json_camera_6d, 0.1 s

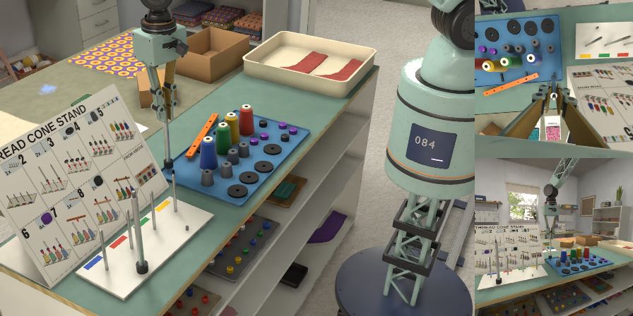R -200 -127 1546, -1 84 54, -67 39 -63, 12. Base. Camera 931, 1 -84 -54
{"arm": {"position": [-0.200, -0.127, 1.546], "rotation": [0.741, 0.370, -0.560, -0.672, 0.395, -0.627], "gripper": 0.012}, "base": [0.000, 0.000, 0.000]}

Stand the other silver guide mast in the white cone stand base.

{"arm": {"position": [-0.182, -0.136, 1.521], "rotation": [0.780, 0.345, -0.521, -0.625, 0.416, -0.660], "gripper": 0.000}, "base": [0.000, 0.000, 0.000]}
